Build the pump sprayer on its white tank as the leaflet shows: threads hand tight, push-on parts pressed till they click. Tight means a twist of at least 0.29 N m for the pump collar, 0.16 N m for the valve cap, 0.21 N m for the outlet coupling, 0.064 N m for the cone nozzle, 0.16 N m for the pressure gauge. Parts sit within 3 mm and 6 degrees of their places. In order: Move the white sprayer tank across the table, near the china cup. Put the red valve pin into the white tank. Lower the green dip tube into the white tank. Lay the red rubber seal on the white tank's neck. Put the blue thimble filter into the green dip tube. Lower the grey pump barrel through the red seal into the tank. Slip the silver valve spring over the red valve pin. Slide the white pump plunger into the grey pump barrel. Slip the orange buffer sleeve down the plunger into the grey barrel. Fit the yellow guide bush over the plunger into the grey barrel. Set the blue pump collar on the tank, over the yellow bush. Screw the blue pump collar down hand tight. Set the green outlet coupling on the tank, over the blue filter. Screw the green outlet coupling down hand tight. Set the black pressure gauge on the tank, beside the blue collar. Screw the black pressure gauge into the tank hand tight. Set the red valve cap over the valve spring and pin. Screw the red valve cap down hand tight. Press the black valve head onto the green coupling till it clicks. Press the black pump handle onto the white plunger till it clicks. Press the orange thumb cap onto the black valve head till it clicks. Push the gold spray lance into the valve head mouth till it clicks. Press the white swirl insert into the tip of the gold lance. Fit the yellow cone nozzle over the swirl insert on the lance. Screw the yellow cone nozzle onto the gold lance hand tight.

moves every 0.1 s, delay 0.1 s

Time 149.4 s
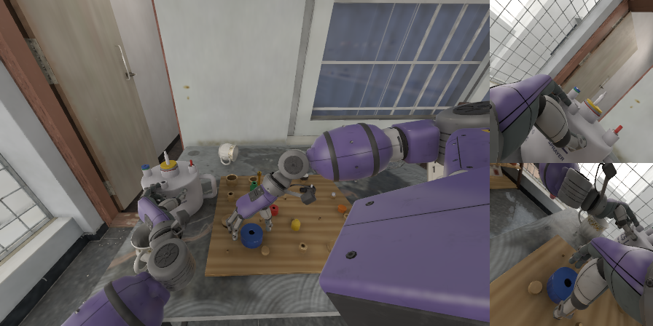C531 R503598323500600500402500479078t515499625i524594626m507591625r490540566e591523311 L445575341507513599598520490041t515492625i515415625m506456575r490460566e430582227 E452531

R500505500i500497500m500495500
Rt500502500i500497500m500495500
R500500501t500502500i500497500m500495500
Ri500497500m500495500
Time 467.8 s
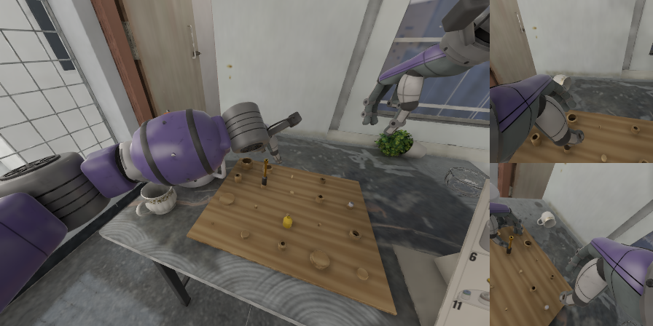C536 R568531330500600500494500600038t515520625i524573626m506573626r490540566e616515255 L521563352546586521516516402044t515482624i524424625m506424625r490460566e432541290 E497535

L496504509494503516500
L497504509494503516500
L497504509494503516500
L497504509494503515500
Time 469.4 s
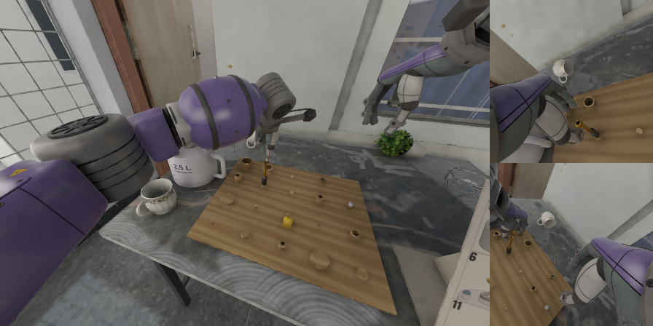C536 R568531330500600500494500600038t515520625i524573626m506573626r490540566e616515255 L516569359500600500501500400037t515479624i523427625m506427625r490460566e452529293 E497535

L499519500t500497500i500504500m500504500
L500519500t500497500i500504500m500504500
L500519500t500497500e499506500
L500519500t500492498i500503499m500503499r500500499
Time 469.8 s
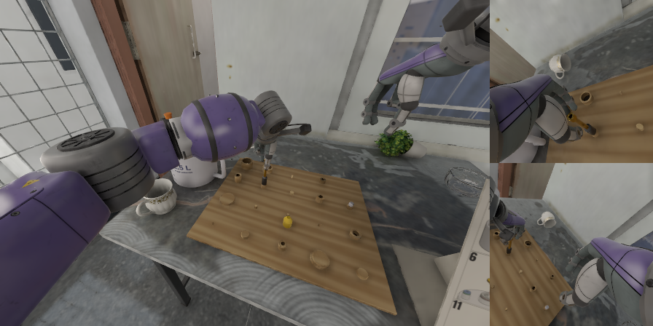C536 R568531330500600500494500600038t515520625i524573626m506573626r490540566e616515255 L515578359500600500501500400029t515476624i523432625m506432625r490460566e452533293 E497535

L500519500t500499500i500501500m500501500
L501520500t500495499i500502499m500503499
L501519500t501487497i499507499m500507498r500500497
L500517500t500500501i500500501m501500500r500500501
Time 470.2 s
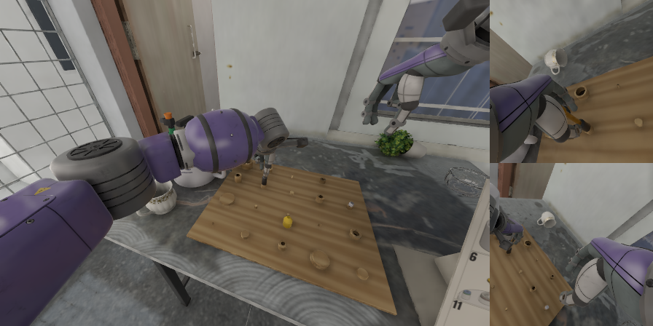C536 R568531330500600500494500600038t515520625i524573626m506573626r490540566e616515255 L515586359500600500501500400018t516468623i523435624m506436624r490460565e452537293 E497535

L500514500t499506501i500497501m500497501r500500501
L500512500t499509502m500495502
L500509500
L500506500
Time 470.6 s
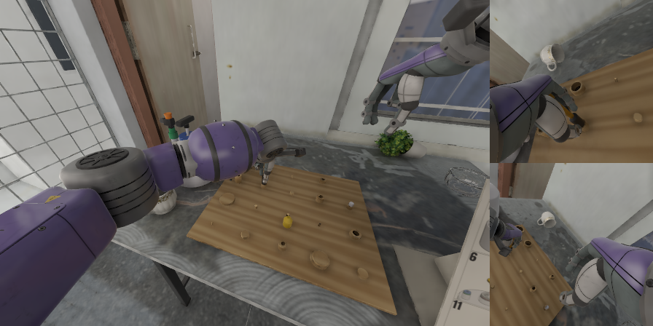C536 R568531330500600500494500600038t515520625i524573626m506573626r490540566e616515255 L516591360500600500501500400026t515473624i523433625m506432625r490460566e452540293 E497535

hold
hold
Lt500497500i500502500m500503500
Lt500495500i500504500m500505500
Lt500495500m500505500
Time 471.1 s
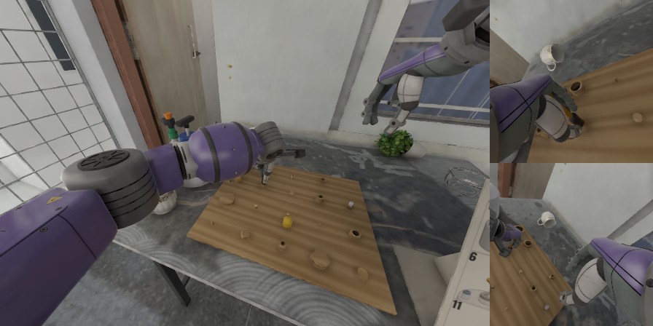C536 R568531330500600500494500600038t515520625i524573626m506573626r490540566e616515256 L516592360500600500501500400024t515473624i523433625m506434625r490460566e452540293 E497535

Lt500496500i500504500m500505500
Lt500497500i500504500m500505500
Lt500496500i500504500m500505500
Lt500496500i500505500m500501500
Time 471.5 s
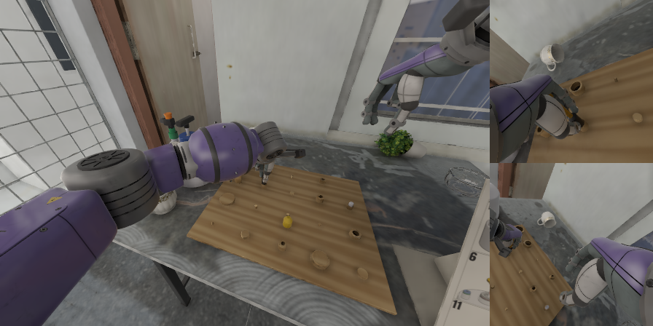C536 R568531330500600500494500600038t515520625i524573626m506573626r490540566e616515256 L516592360500600501501501400013t515467624i523439625m506440626r490460566e452540293 E497535

Lt500499500i500501500m500502499
Lt501490497i499505498m500506497r500500499
Lt502480492i498509496m499512494r500500497
Lt503474488i498513495m499514493
Lt503475489r500500497
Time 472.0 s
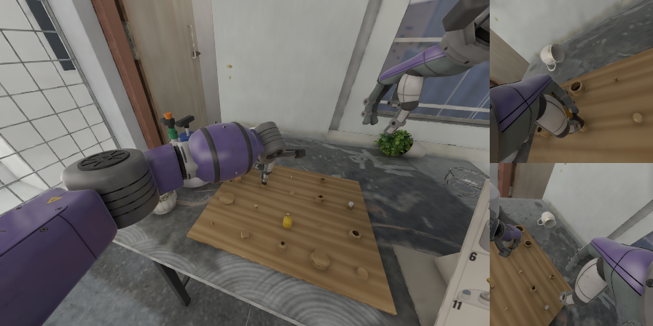C536 R568531330500600500494500600038t515520625i524573626m506573626r490540566e616515255 L516592360500600500501500400010t515465624i523440625m506441625r490460564e452540293 E497535

L499501500t503475489i498513495m500514494r500500497
L499496500
L499489500r500499497
L497481499500500498500t501482493i498510496m499510495r500499497
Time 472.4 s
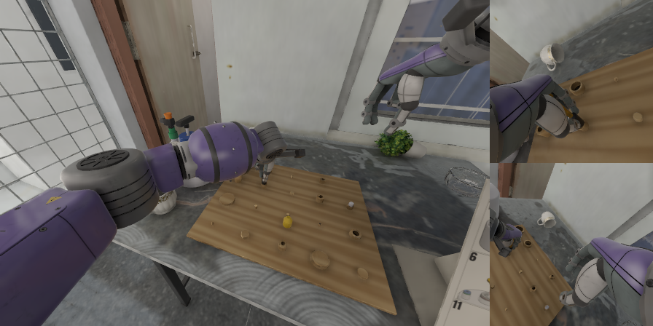C536 R568531330500600500494500600038t515520625i524573626m506573626r490540566e616515255 L515591360500600500501500400009t516465624i524440625m506441625r490460561e452540293 E497535

L493478499500500496500t501483494i498509497e486488501
L485480499500500492500r500499497
L479484498500500487500
L473484497500500484500t501481493i499510497
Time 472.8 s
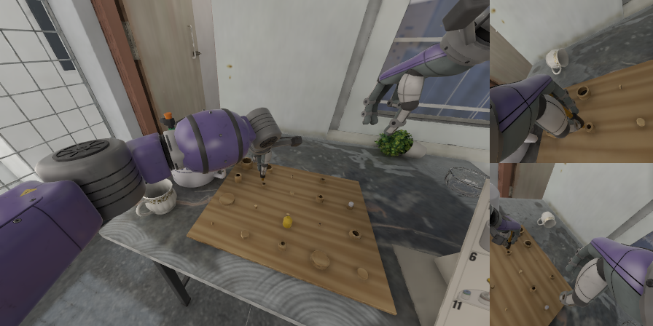C536 R568531330500600500494500600038t515520625i524573626m506573626r490540566e616515255 L512583359507600500501500400009t516465624i523440625m506442625r490458557e445536293 E497535

L471483497500500482500t501478491i498511496m500511495r500499499
L469482497500500481500t502475490i498512495m500512494
L470483497499500482500t502474489i498513495m500513494
L470484497499500482500e460507481
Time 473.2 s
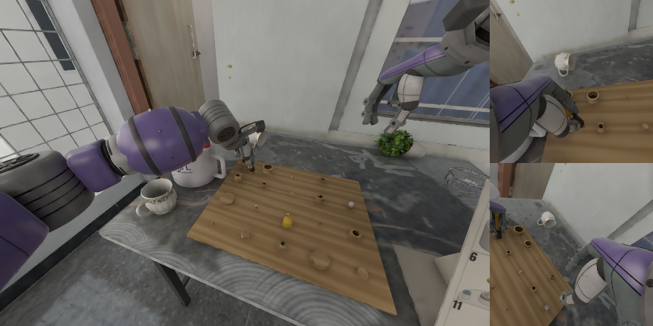C536 R568531330500600500494500600038t515520625i524573626m506573626r490540566e616515255 L501575358533594501501501400009t515465624i523441625m506442625r490457556e424540288 E497535

L471484497500500481500e462506479
L470483497500500481500
L470484496500500481500
L470484497500500481500
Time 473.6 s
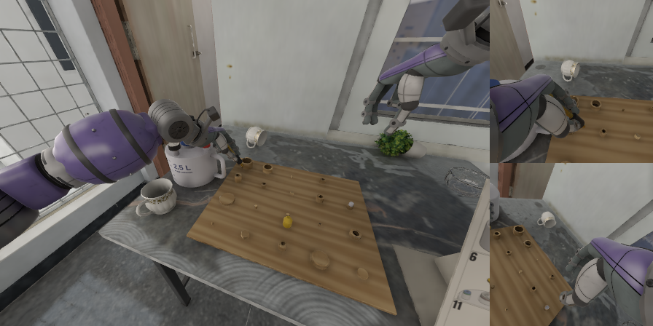C536 R568531330500600500494500600038t515520625i524573626m506573626r490540566e616515255 L489567356558582501502500400009t515465624i524441625m507441626r490457555e408543279 E497535

L471485497500501482500
L470485497500501481500
L471485497500500481500
L471485497500500482500
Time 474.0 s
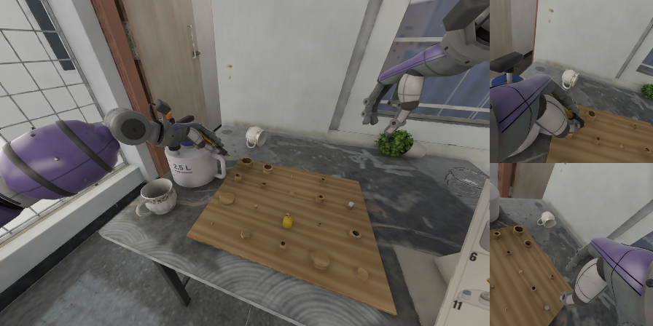C536 R568531330500600500494500600038t515520625i524573626m506573626r490540566e616515255 L475558355581559501501500400009t515465624i524441625m507441626r490457555e395549267 E497535

L472485497500500482500t502477491i497511496m499512494
L472485497500500481500t502480492i497509496m499511494
L472485497500500481500t502478491i497510496m499512494
L472485497500500482500t503475489i498512495m499513493
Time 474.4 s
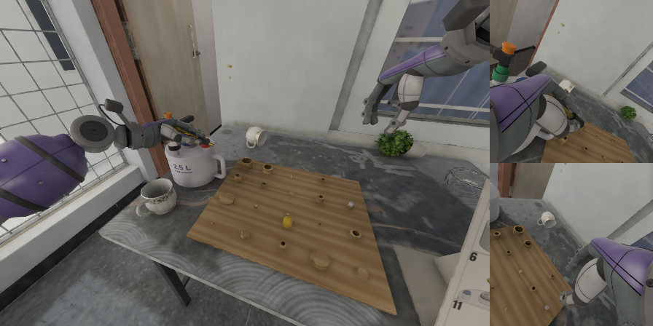C536 R568531330500600500494500600038t515520625i524573626m506573626r490540566e616515255 L463551353594534501502500400009t515465624i523441625m507442625r490457555e391555260 E497535

L473486497500500482500t503474489i498513495
L475487497500500483500e499512491
L479488497500501485500e500510493
L484491498500500488500t502477491i498511496m498512494e501508496
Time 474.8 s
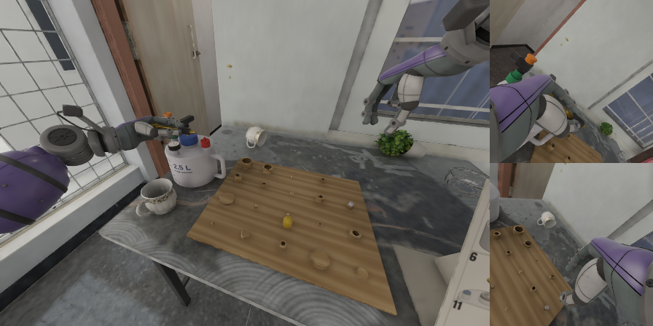C536 R568531330500600500494500600038t515520625i524573626m506573626r490540566e616515255 L452544352599511502502500400009t516465624i524441625m507442625r490457555e391559256 E497535

L489495499500500492500t501482493i498509497m499510495
L495497499500500496500
hold
hold
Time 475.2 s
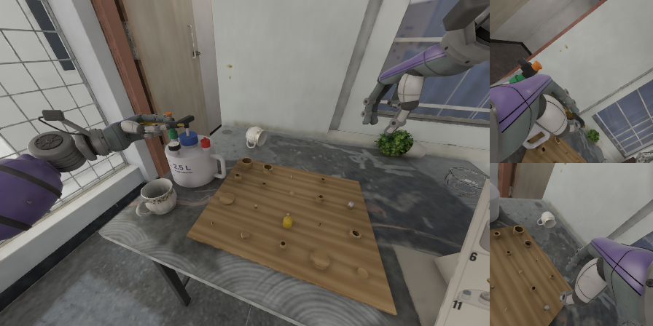C536 R568531330500600500494500600038t515520625i524573626m506573626r490540566e616515255 L447541351600498502502500400009t515465624i524441625m507441625r490457555e391562254 E497535

hold
B500501500
B501503499
B501506497
B502509495
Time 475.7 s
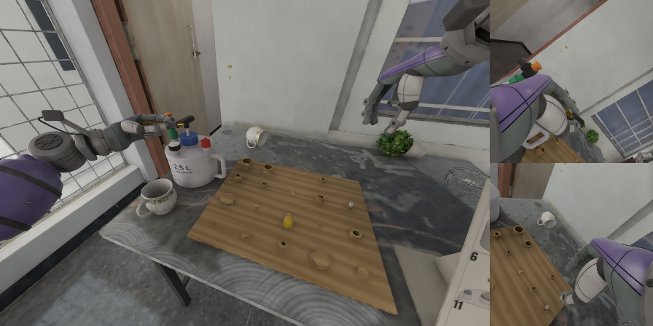C536 R568531330500600500494500600038t515520625i524573626m506573626r490540566e616515256 L447541351600498502502500400009t515465624i524441625m507441625r490457555e391562254 E497535

L499500500 B503511493
B503514492
B504517491
B504520489
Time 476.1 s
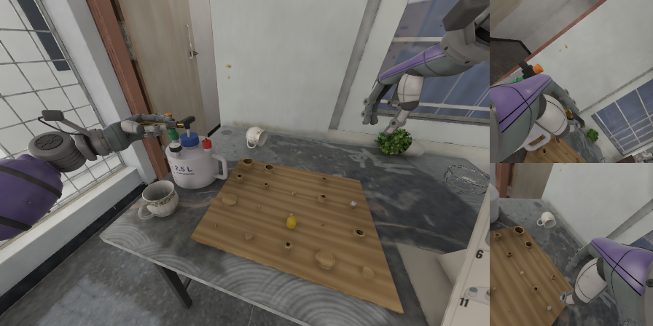C536 R568531330500600500494500600038t515520625i524573626m506573626r490540566e615515256 L447541351600498502502500400009t515465624i524441625m507441625r490457555e391562254 E497535

B505522488
B506525486
B506527485
B506528484
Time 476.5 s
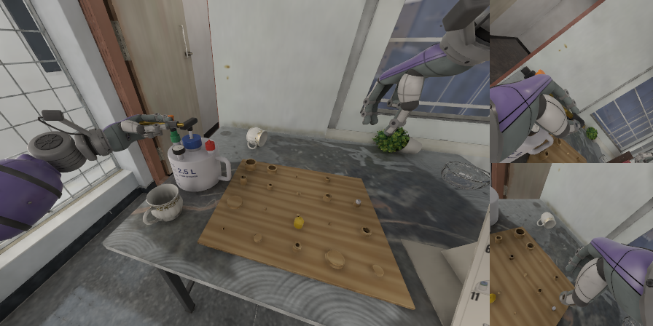C536 R568531330500600500494500600038t515520625i524573626m506573626r490540566e617515256 L447541351600498502502500400009t515465624i524441625m507441625r490457555e392562253 E497535

B507530483
B508533482
B508534481
B508535480
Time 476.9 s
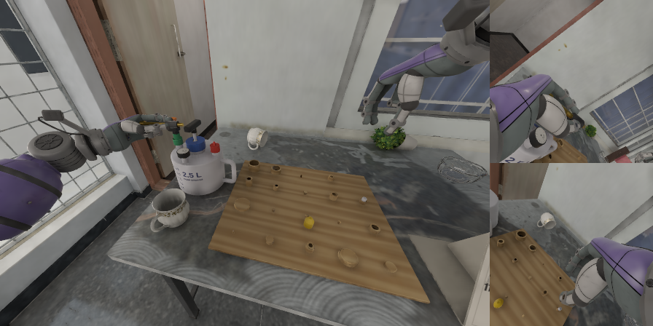C536 R568531330500600500494500600038t515520625i524573626m506573626r490540566e617515256 L447541351600498502502500400009t515465624i524441625m507441625r490457555e393562253 E497535

B508536480
B509538479
B509538479
B509538479
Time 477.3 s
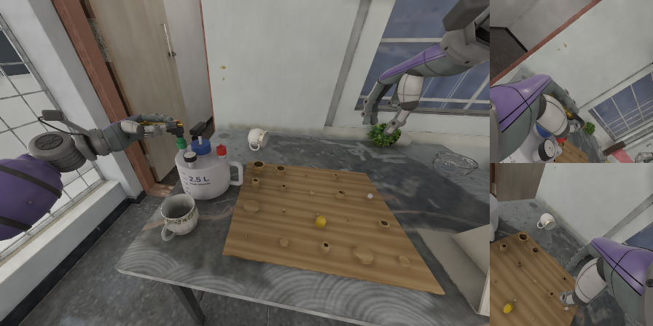C536 R568531330500600500494500600038t515520625i524573626m506573626r490540566e617515256 L447541351600498502502500400009t515465624i524441625m507441625r490457555e393562253 E497535

B509538479
B509538479
B509538479
B509539478
